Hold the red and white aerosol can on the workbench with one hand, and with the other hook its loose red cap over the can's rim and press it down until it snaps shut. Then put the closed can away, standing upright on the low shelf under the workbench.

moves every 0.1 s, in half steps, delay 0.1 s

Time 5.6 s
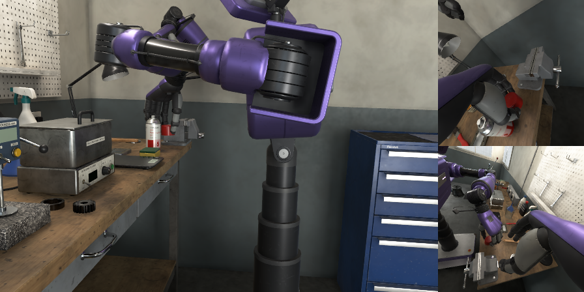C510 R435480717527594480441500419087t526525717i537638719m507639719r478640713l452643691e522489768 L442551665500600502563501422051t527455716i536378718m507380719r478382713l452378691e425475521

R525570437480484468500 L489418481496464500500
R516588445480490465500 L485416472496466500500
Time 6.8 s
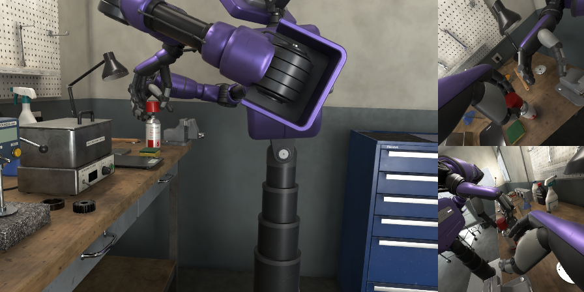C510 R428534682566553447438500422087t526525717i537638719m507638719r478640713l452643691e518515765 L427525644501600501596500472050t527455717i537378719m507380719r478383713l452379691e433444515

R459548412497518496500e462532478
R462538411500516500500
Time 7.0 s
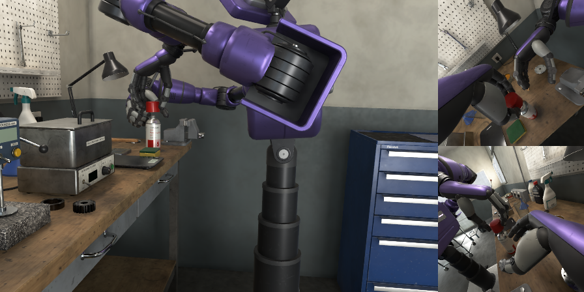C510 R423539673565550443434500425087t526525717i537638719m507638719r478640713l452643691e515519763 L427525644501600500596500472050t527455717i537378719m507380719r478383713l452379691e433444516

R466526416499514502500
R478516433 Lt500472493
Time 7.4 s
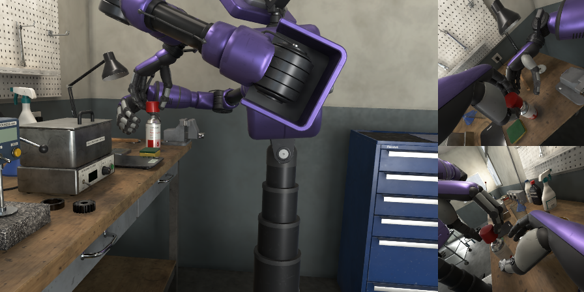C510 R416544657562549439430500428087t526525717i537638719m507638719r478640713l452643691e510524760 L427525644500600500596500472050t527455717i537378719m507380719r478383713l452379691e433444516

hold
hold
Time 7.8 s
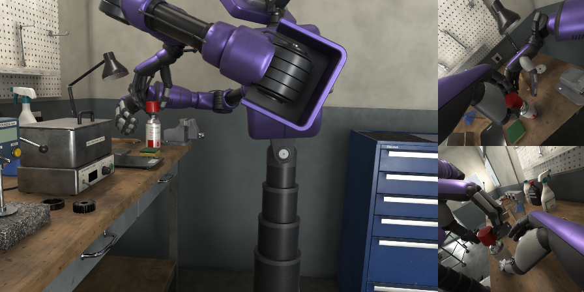C510 R416545655561550438429500430087t526525717i537638719m507638719r478640713l452643691e510524760 L427525644500600500596500472050t526455717i537378719m507380720r478383713l452379691e433444516

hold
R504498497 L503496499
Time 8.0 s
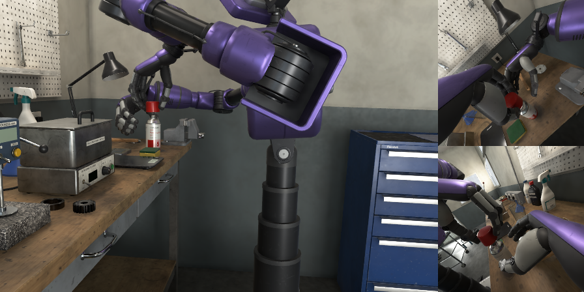C510 R416545655560550438428500430087t526525717i537638719m507638719r478640713l452643691e510524760 L427525644500600500596500472050t526455717i537378719m507380720r478383713l452379691e433444516

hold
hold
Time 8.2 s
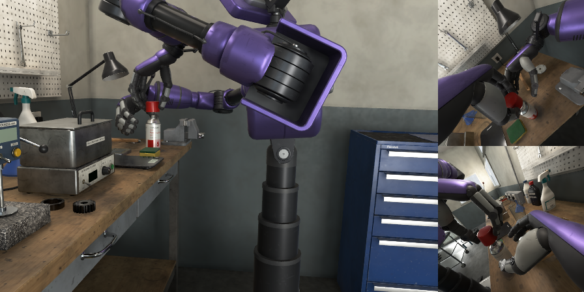C510 R416545655560550438428500430087t526525717i537638719m507638719r478640713l452643691e510524760 L427524644500600500596500472050t526455717i537378719m507380720r478383713l452379691e433444516

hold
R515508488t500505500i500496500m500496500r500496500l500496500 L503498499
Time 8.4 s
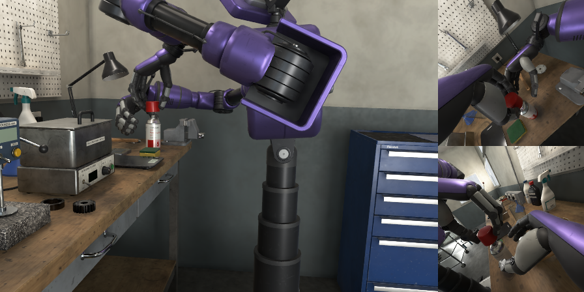C510 R416545655560550438428500430087t526525717i537638719m507638719r478640713l452643691e510524760 L427524644500600500596500472050t526455717i537378719m507380720r478383713l452379691e433444516

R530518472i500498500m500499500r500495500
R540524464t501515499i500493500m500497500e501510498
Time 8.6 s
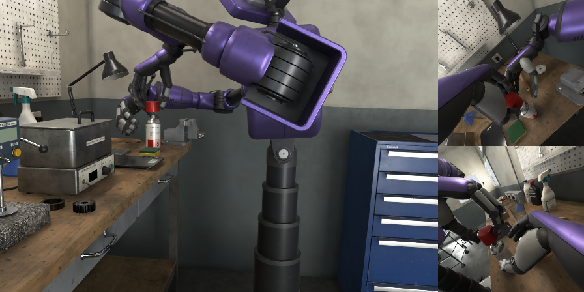C510 R417546653560550438428500430083t526527718i537636719m507636719r478638713l452640691e511524760 L427524644500600500596500472050t526455717i537378719m507380720r478383713l452379691e433444516

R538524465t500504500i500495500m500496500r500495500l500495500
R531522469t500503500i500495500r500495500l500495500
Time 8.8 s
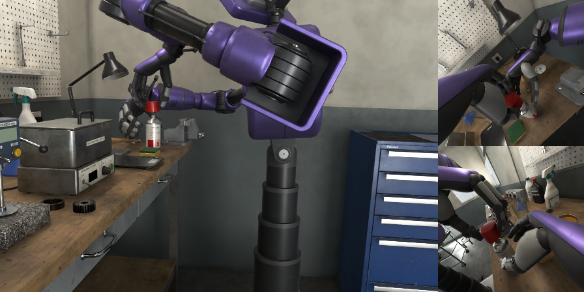C510 R422549650560550438428500430073t527535717i537633719m507636719r478635713l452639691e513524761 L427524644500600500596500472050t526455717i537378719m507380720r478383713l452379691e433444516

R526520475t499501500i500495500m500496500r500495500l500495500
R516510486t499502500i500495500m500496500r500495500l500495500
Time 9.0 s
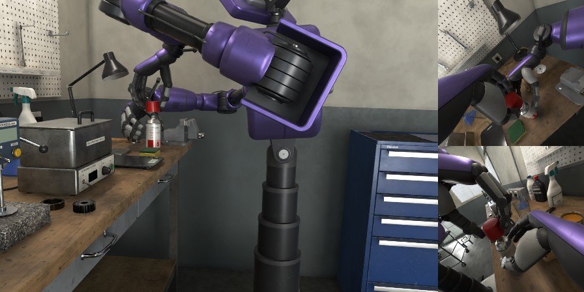C510 R424552646560550438428500430071t527535717i537631719m507632719r478631713l452635691e515525762 L427524644500600500596500472050t526455717i537378719m507380720r478383713l452379691e433444516

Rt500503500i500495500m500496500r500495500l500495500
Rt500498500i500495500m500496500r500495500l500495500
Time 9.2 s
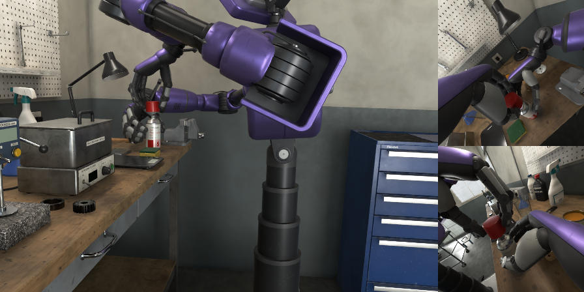C510 R426553645560550438428500430066t526536717i536627719m507630719r478628713l452632691e516525762 L427524644500600500596500472050t526455717i537378719m507380720r478383713l452379691e433444516

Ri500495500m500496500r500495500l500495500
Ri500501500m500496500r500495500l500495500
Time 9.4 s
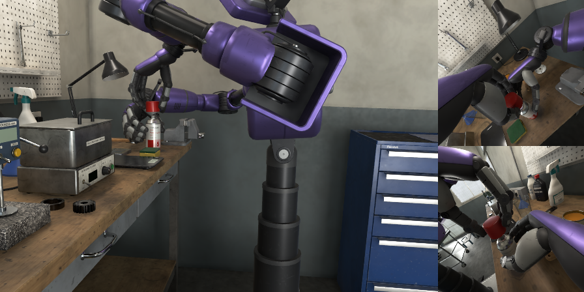C510 R426552645560550438428500430065t526535717i537625719m507627719r478625713l452629691e517525762 L427524644500600500596500472050t526455717i537378719m507380720r478383713l452379691e433444516

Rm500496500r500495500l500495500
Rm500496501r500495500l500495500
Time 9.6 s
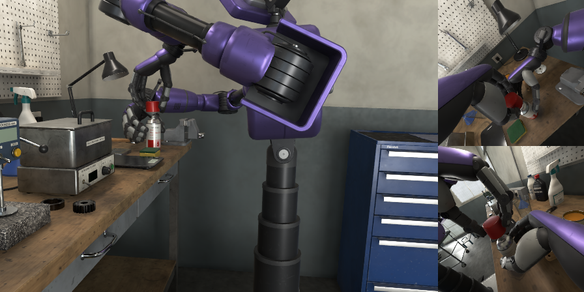C510 R426552645560550438428500430065t526534717i537625719m507625719r478622713l452625691e517525762 L427524644500600500596500472050t526455717i537378719m507380720r478383713l452379691e433444516

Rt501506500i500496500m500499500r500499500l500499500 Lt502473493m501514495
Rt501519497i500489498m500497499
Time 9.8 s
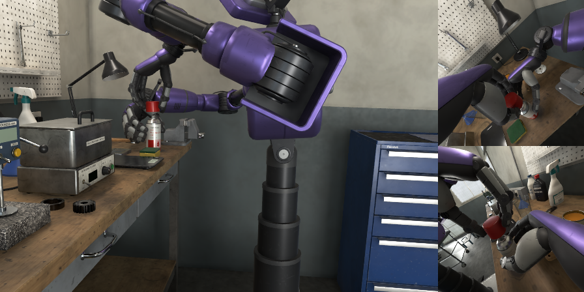C510 R425552645560550438428500430065t526534717i537626719m507623719r478619713l452622691e517525762 L427524644500600500596500472050t526455717i537378719m507380720r478383713l452379691e433444516

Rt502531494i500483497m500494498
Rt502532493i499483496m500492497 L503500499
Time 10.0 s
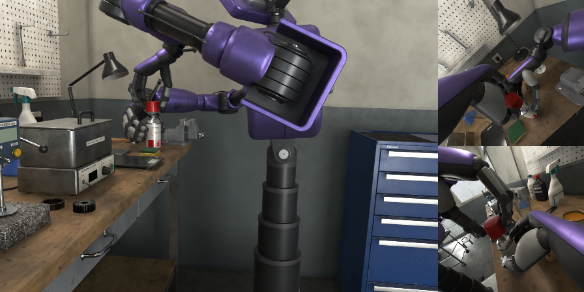C510 R426552645560550438428500430060t526537717i537623719m507624719r478620713l452623691e517525762 L427524644500600500596500472050t527455717i537378719m508380719r478383713l452379691e433444516

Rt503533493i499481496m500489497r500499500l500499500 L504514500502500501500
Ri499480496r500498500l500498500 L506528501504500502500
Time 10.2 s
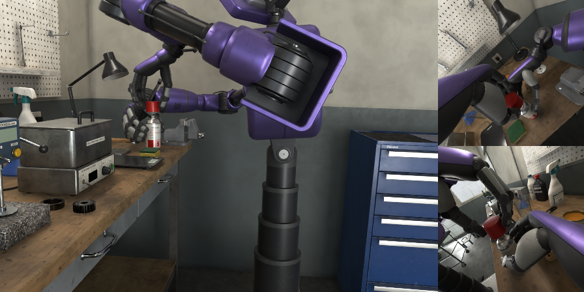C510 R426552645560550438428500430059t526539717i537623719m507624719r478620713l452623691e517525762 L427525644500600500596500472050t527455717i537378719m508380719r478383713l452379691e433444516

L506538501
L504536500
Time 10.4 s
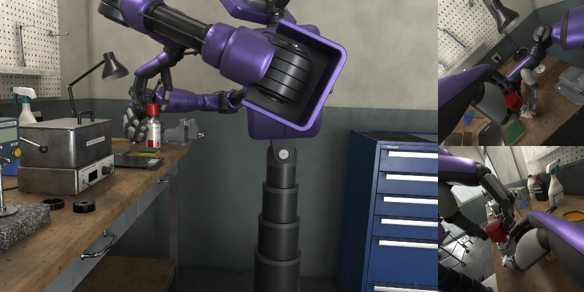C510 R426552645560550438428500430059t526539717i537623720m507624719r478619713l452622691e517525762 L428528644499600502596501472050t527455717i537378719m508380719r478383713l452379691e433445516

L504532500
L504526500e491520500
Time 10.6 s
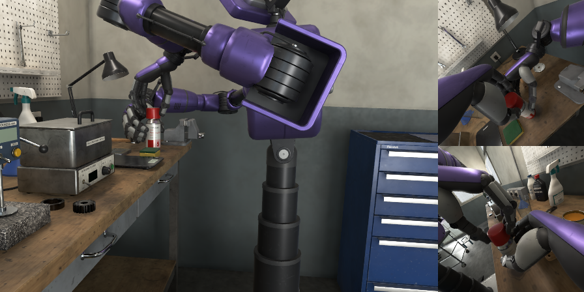C510 R426552645560550438428500430059t526539717i537623720m507624719r478618713l452621691e517525762 L428533644499600502596501472051t527456717i537378719m508379719r478383713l452379691e432447516

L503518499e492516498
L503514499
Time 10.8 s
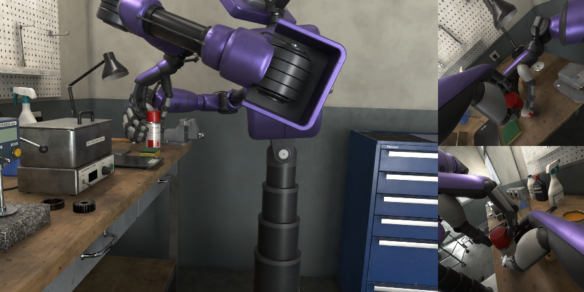C510 R425552645560550438428500430059t526539717i537623720m507624719r478618713l452621691e517525762 L428535645499600502596501472052t527457717i537378719m507379719r478383713l452379691e432449517

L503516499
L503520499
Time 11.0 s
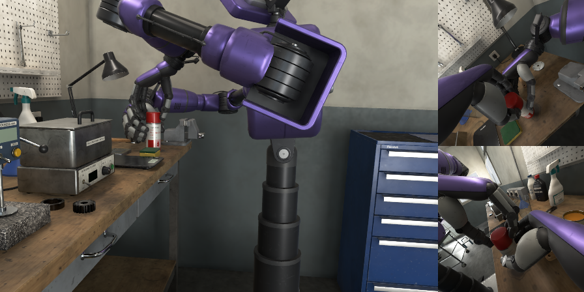C510 R426552645560550438428500430059t526538717i537623720m507624719r478618713l452621691e517525762 L428536644499600502596501472053t527457717i537377719m507379719r478383713l452379691e431449517

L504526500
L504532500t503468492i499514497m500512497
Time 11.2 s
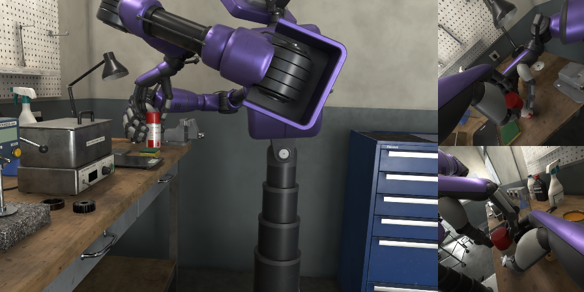C510 R426552645560550438428500430059t526538717i537623720m507624719r478618713l452621691e517525762 L428537645499600502596502472054t526458717i537378719m507379719r478383713l452379691e431449517

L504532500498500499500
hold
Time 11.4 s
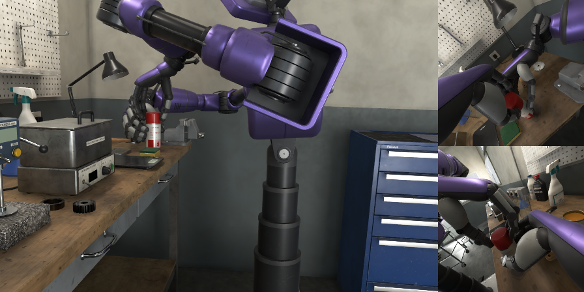C510 R426552645560550438428500430059t526538717i537623720m507624719r478618713l452621691e517525762 L428537645498600502596502472054t526459717i537378719m507379719r478383713l452379691e431450517

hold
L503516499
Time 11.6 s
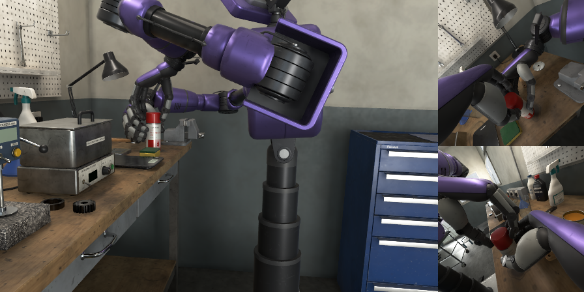C510 R426552645560550438428500430059t526538717i537623720m507624719r478618713l452621691e517525762 L428537645498600502596502472055t526459717i537377719m506379719r478383713l452379691e431449517

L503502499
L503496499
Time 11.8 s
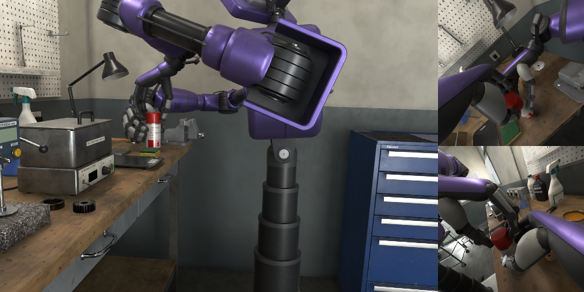C510 R426552645560550438428500430059t526538717i537623720m507624719r478618713l452621691e517525762 L428537644498600502596502472055t526459717i537377719m506378719r478383713l452379691e431449517

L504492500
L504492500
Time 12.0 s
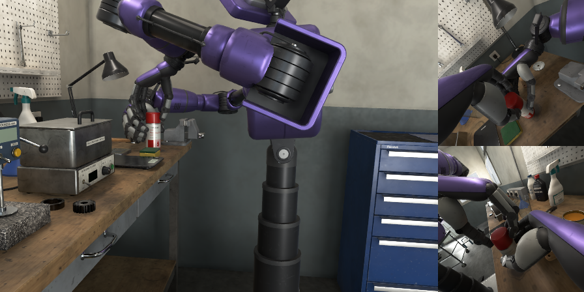C510 R426552645560550438428500430059t526539717i537623720m507624719r478618713l452621691e517525762 L428536644498600501596502472056t527458717i537376719m506378720r478383713l452379691e431449517

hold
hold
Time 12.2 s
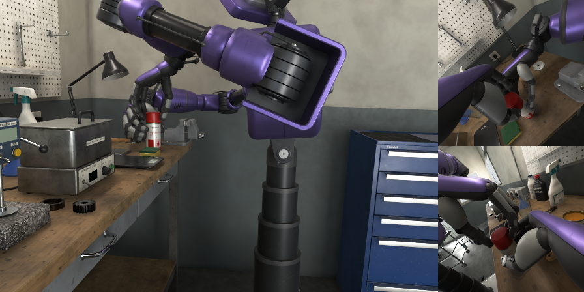C510 R426552645560550438428500430059t526538717i537623720m507624719r478618713l452621691e517525762 L428536644499600501596502472056t527458717i537376719m506377720r478383713l452379691e431449517

L503496499t501484497i499508498m501507498
L503500499t500501500i500501500m500501500
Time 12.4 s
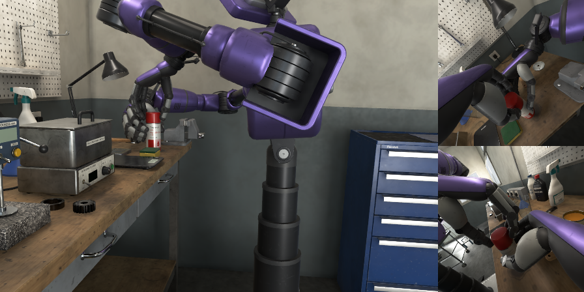C510 R426552645560550438428500430059t526538717i537623720m507624719r478618713l452621691e517525762 L428536644499600501596502472056t527458717i537376719m506377720r478383713l452379691e431449517

Lt500501500i500499500m500499500r500498500l500498500
Lt500502500i500497500m500497500r500497500l500497500
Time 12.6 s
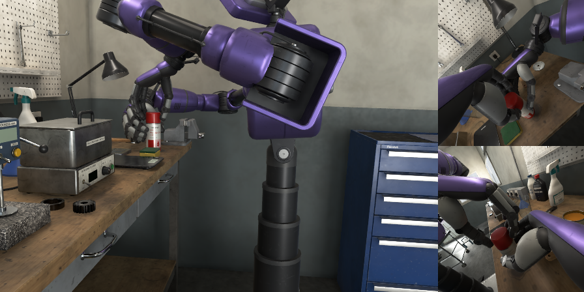C510 R426552645560550438428500430059t526538717i537623720m507624719r478618713l452621691e517525762 L428536644499600501596502472058t526460717i537375719m506377720r478383713l452379691e431449517

Lt500502500i500496500m500496500r500495500l500495500
Lt500507500i500492500m500490500r500488500l500488500
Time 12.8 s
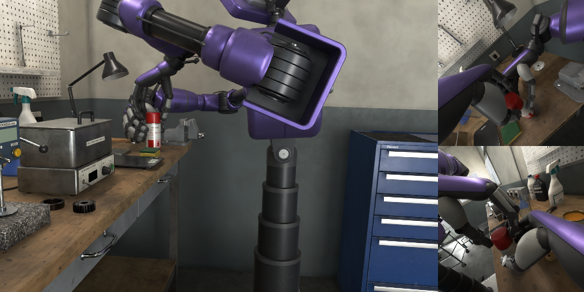C510 R426552645560550438428500430059t526539717i537623720m507624719r478618713l452621691e517525762 L428536644499600501596501472061t526461717i537373719m506375720r478380713l452376691e431449517

Lt500509500i500492500m500491499r500486500l500486500
L503496499t500507500i499496500m501494499
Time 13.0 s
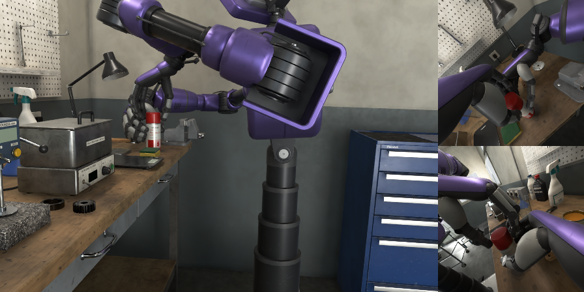C510 R426552645560550438428500430059t526539717i537623720m507624719r478618713l452621691e517525762 L428536644499600501596501472070t526465717i538368719m506370720r478373713l452369691e431449517

L503478499t500503500
L502454501m501498500e500492491
